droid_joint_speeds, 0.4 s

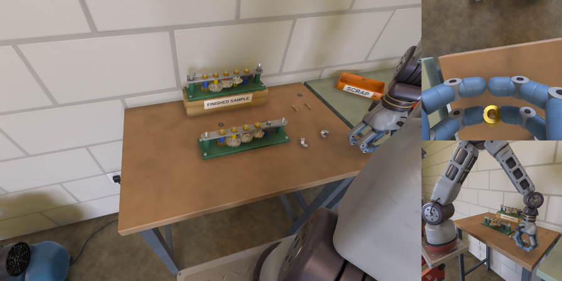R joints 54 27 117 -6 41 -132, 553 -386 38, -10 2 -99, 13 99 1, 1, tips 18 -13 128, 18 4 126, -18 15 130, -18 -15 130. Torso joints 377. Base. Head -15 48. Camera 300 169 497, 65 -18 -74, -26 -97 0

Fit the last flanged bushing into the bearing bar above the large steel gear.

[-0.39, 0.14, -0.48, 0.21, 1.28, 1.43, 0.99, 0.000, 0.000, 0.000, 0.000, 0.000, 0.000, 0.000, 0.000, 0.000, 0.000, 0.000, 0.000, 0.000, 0.000, 0.000, 0.000, 0.00, 0.00]
